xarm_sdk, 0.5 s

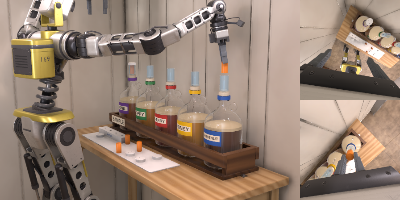R 359 -687 453, 11 -13 -99, -78 -62 0, 23. L 427 123 671, 0 0 -100, 0 -100 0, 110. Base. Camera -1051 -1481 589, 75 63 -18, 64 -77 -1
right.set_servo_cartesian([359.3, -686.7, 453.5, -179.9, -9.7, -51.4])
right.set_gripper_position(181)
left.set_servo_cartesian([427.1, 122.8, 670.8, -179.8, 0.2, 0.0])
left.set_gripper_position(850)
base.move(0.0, 0.0, 0.0)

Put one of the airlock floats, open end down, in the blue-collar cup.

right.set_servo_cartesian([358.5, -687.5, 425.8, -179.9, -9.8, -51.5])
right.set_gripper_position(108)
left.set_servo_cartesian([427.3, 122.6, 670.7, -179.8, 0.2, 0.0])
base.move(-0.2, -0.1, 0.0)
